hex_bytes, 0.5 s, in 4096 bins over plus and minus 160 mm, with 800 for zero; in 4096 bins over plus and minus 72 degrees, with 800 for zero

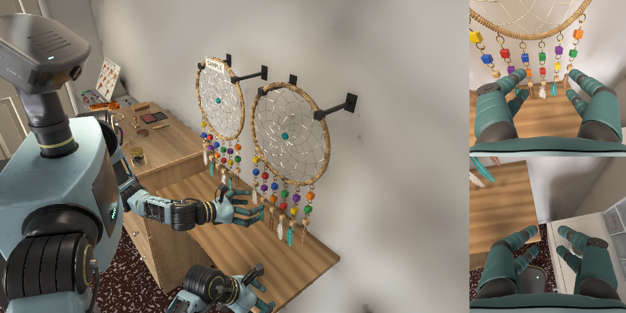R 63 712 420, 58 77 28, 43 0 -90, 29, tips 19 -22 131, 19 23 131, -19 22 131, -19 -22 131. L 48 609 668, 87 23 44, 45 -1 -89, 63, tips 19 40 131, 19 -39 131, -19 -40 131, -19 39 131. Base. Camera 874, 0 54 84, 100 1 0

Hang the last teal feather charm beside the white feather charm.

800800800800800800BD280080080080080080080080080080080080081A8027E98018058006EA800800800800800800800800800800800800800800800
